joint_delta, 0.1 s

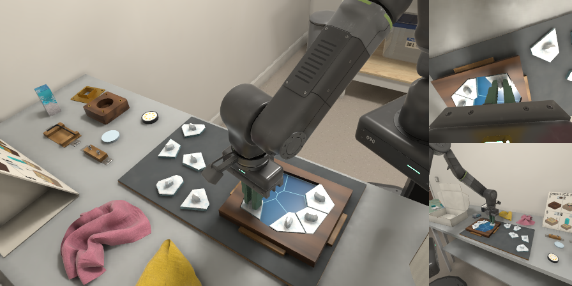R joints -5 45 86 0 50 -9, 572 -22 847, 0 0 -100, 25 -97 0, 11. Torso joints 421. Base. Camera 787 331 1386, -29 -68 -67, -88 47 -10

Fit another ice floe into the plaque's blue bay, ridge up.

R501501500500499499517 B500500500
